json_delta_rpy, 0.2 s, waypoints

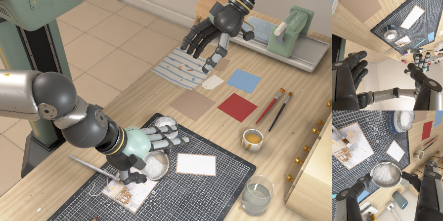R 644 -223 130, 25 48 -84, 22 82 53, 63, tips 0 -44 145, 23 88 141, 0 37 145, -23 88 141. L 582 47 226, -26 -64 -72, 78 -58 24, 92, tips 0 56 145, 23 -54 146, 0 -54 146, -23 -54 146. Camera 918 -558 772, -40 55 -74, 81 59 0

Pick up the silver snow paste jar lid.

{"right": {"position": {"x": -46.6, "y": 41.0, "z": 32.5}, "rotation": {"roll": 28.0, "pitch": -3.8, "yaw": -4.4}, "grip": 0.39, "thumb": {"thumb_x": 0.0, "thumb_y": 32.6, "thumb_z": -6.8}, "index": {"index_x": 0.0, "index_y": 1.2, "index_z": -0.5}, "middle": {"middle_x": 0.0, "middle_y": -41.3, "middle_z": -17.1}, "ring": {"ring_x": 0.0, "ring_y": 1.2, "ring_z": -0.5}}, "left": {"position": {"x": -4.6, "y": -10.5, "z": -1.8}, "rotation": {"roll": -9.8, "pitch": 15.8, "yaw": 10.1}, "thumb": {"thumb_x": 0.0, "thumb_y": 0.2, "thumb_z": -0.8}, "index": {"index_x": 0.0, "index_y": -0.4, "index_z": 0.0}, "middle": {"middle_x": 0.0, "middle_y": -0.4, "middle_z": 0.0}, "ring": {"ring_x": 0.0, "ring_y": -0.4, "ring_z": 0.0}}}
